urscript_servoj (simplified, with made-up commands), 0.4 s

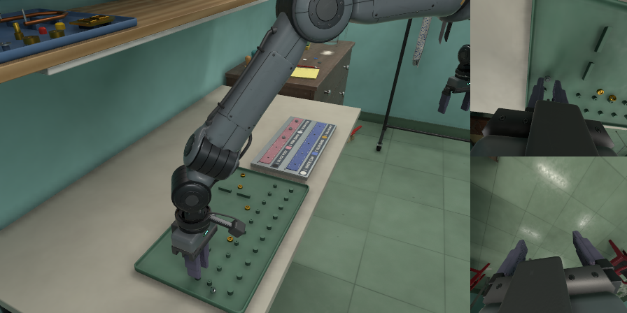R joints 17 1 3 84 -1 -101 -2, 527 -268 76, 0 0 -100, 0 -100 0, 94. L joints -15 92 -82 61 9 31 145, 16 799 41, 0 0 -100, 77 -64 0, 21. Torso joints 510. Base. Camera -502 835 627, 83 -19 -52, -23 -97 -1
right: servoj([0.2897, 0.0104, 0.0507, 1.4725, -0.0234, -1.7624, -0.0286])
right: rq_move(0)
left: servoj([-0.2644, 1.6009, -1.4294, 1.0569, 0.1487, 0.5391, 2.5327])
left: rq_move(198)
set_torso([0.510])
set_base([0.000, 0.000, 0.0000])

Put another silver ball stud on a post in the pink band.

left: servoj([-0.2515, 1.5374, -1.4131, 0.9789, 0.1160, 0.5569, 2.5082])
set_base([0.000, 0.000, 0.0001])
